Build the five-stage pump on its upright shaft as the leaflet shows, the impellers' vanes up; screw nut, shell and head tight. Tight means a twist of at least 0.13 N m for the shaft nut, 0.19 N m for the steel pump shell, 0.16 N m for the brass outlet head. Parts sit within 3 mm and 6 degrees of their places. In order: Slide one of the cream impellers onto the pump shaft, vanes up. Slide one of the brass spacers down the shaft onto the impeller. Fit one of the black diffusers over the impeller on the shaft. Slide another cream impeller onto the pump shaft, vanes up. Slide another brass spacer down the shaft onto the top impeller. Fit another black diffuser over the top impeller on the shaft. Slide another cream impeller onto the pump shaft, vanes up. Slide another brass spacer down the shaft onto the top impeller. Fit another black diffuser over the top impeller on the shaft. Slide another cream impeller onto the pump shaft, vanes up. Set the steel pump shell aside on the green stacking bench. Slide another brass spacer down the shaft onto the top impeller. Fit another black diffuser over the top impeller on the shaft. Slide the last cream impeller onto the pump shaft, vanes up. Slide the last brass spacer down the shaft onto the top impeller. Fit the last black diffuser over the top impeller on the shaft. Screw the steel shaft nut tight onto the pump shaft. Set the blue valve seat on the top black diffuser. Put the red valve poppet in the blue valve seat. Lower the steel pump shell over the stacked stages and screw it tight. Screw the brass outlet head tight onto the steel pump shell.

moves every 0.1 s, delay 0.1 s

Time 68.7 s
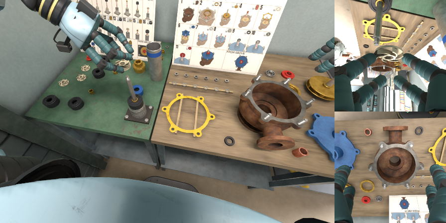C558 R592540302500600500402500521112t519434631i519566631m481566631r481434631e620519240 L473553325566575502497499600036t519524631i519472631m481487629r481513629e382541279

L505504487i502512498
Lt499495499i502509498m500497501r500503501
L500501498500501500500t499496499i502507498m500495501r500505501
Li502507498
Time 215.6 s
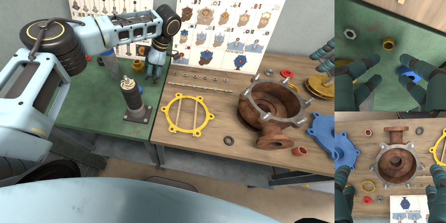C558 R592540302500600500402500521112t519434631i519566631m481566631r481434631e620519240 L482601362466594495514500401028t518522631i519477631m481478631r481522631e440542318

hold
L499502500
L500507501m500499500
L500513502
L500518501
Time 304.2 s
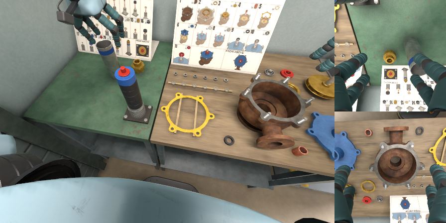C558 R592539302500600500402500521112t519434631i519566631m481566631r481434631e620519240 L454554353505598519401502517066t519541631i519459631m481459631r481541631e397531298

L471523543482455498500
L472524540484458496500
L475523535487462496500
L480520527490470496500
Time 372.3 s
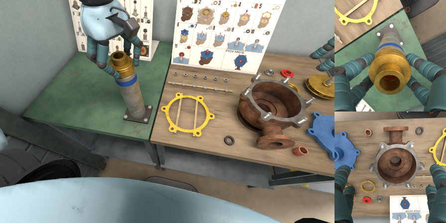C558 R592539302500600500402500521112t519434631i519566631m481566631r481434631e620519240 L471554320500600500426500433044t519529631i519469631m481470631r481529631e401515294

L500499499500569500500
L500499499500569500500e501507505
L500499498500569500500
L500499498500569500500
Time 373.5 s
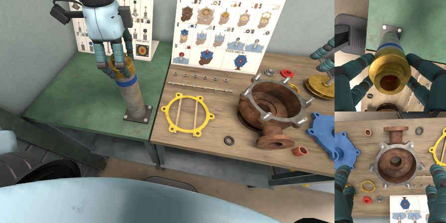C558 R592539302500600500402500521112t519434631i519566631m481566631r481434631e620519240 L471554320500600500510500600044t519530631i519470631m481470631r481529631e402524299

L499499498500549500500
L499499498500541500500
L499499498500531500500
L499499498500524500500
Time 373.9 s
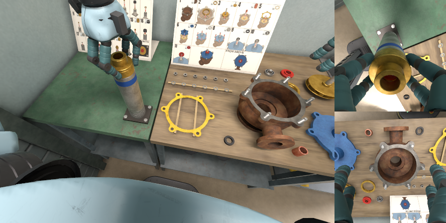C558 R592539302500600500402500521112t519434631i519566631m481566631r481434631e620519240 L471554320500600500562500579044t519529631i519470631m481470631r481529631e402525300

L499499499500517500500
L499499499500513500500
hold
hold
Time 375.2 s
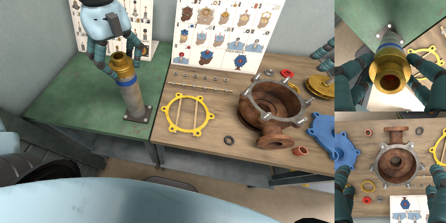C558 R592539302500600500402500521112t519434631i519566631m481566631r481434631e620519240 L471554320500600500577500564048t519532631i519467631m481468631r481532631e402527301

L499479498t499511500m500489500r500512500
L500467498t499508500i500493500m500492500r500508500e509485500
L500456498t499502500i500498500m500497500r500503500e512477498
L500447498e512465491
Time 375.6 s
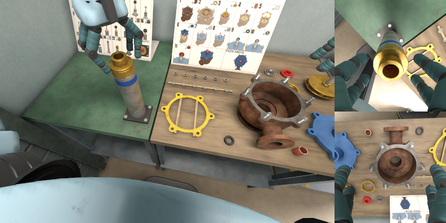C558 R592539302500600500402500521112t519434631i519566631m481566631r481434631e620519240 L471546320500600500577500564067t518542631i519459631m481459631r481542631e404524301

L499442496t500499500e512454481
L497441487e508449470
L495444477e505449461
L493451469e502456457
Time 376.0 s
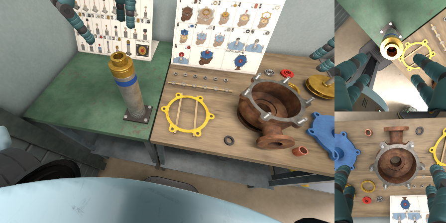C558 R592539302500600500402500521112t519434631i519566631m481566631r481434631e620519240 L471527318500600500577500563066t518541631i519459631m481459631r481542631e408511296

L492460466e500464457
L493471470e499474464
L494480476e499482472
L496489485e500490483
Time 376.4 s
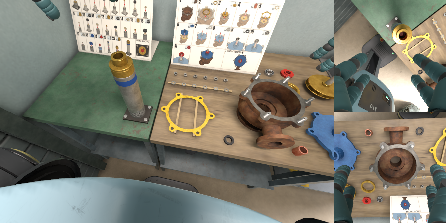C558 R592539302500600500402500521112t519434631i519566631m481566631r481434631e620519241 L469514308500600500577499564066t518541631i519459631m481459631r481542631e408498282

hold
L499498497
hold
hold
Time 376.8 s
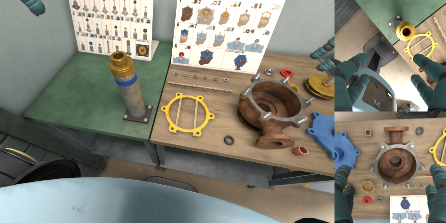C558 R592539302500600500402500521112t519434631i519566631m481566631r481434631e620519241 L468512305500600500577500564066t518541631i519459631m481459631r481542631e408495278

hold
hold
hold
hold
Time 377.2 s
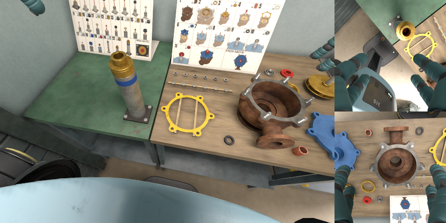C558 R592539302500600500402500521112t519434631i519566631m481566631r481434631e620519241 L468512305500600500577500564066t518541631i519459631m481459631r481542631e408495278

hold
hold
hold
hold
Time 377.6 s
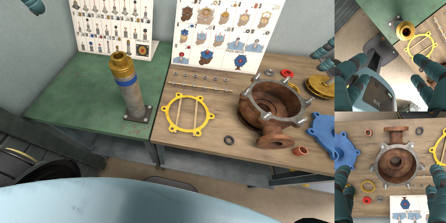C558 R592539302500600500402500521112t519434631i519566631m481566631r481434631e620519240 L468512305500600500577500564066t518541631i519459631m481459631r481542631e408495278

done
